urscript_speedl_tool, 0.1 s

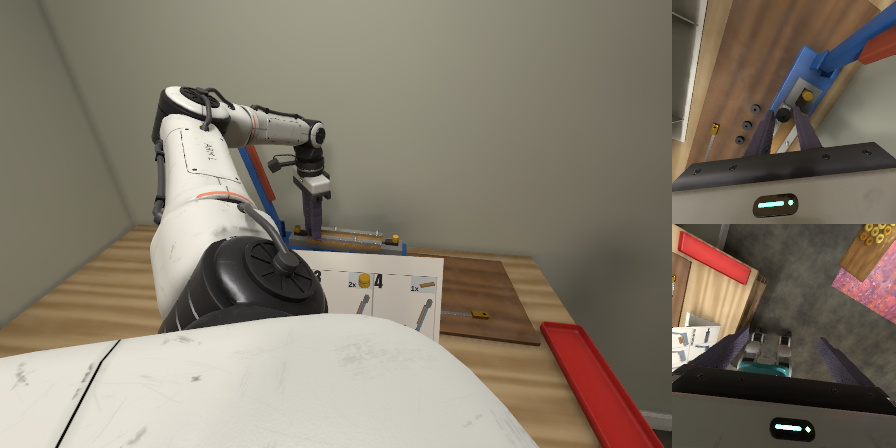R 372 105 -94, 0 100 0, 18 0 -98, 128. L -61 442 674, 0 100 0, -46 0 89, 35. Base. Head 80 32. Camera 565, 0 53 85, 100 0 0

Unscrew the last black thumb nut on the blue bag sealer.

speedl(in_tool([0.000, 0.000, 0.000, 0.00, 0.00, 0.00]), a=5) # right
rq_move(0) # right
speedl(in_tool([0.000, 0.000, 0.000, 0.01, 0.00, 2.11]), a=5) # left
rq_move(186) # left
set_base([0.000, 0.000, 0.00])
set_head([0.00, 0.00])
